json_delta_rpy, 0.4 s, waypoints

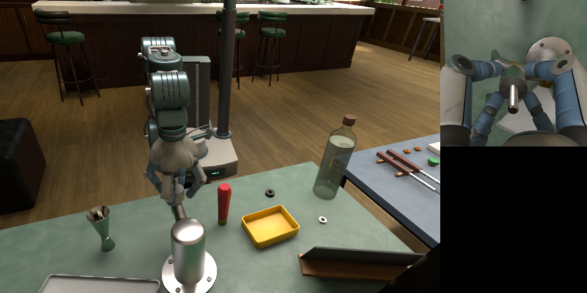R 488 -61 1102, 0 0 -100, 95 -32 0, 49, tips 0 -34 157, 34 0 158, 0 34 157, -34 0 157. Base. Camera 987 -54 1556, -82 16 -55, 17 98 4

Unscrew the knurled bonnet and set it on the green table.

{"arm": {"position": {"x": 0.4, "y": 0.5, "z": -0.1}, "rotation": {"roll": 0.0, "pitch": 0.0, "yaw": -50.4}, "grip": 0.30, "thumb": {"thumb_x": 0.0, "thumb_y": 0.7, "thumb_z": -0.8}, "index": {"index_x": -0.2, "index_y": 0.0, "index_z": 0.3}, "middle": {"middle_x": 0.0, "middle_y": 0.4, "middle_z": -0.7}, "ring": {"ring_x": 0.2, "ring_y": 0.0, "ring_z": 0.0}}, "base": {"forward": 0.1, "left": 0.0, "turn_left": 0.0}}
